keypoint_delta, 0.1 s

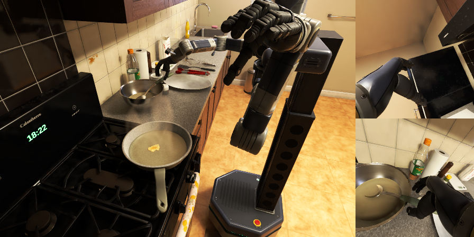R -105 517 1194, -29 94 -16, -68 -8 73, 51, tips 15 14 124, 23 79 125, 6 80 125, -10 39 64, -22 39 59. L 80 106 315, -70 47 -53, 18 84 51, 96, tips 15 12 123, 21 -106 124, 4 -106 125, -13 -107 122, -28 -104 102. Camera 1591, 0 57 82, 100 1 0

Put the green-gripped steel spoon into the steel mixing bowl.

R506474495500500494494499501t500500500i500500500m500500500r500500502l500500501 L500500500
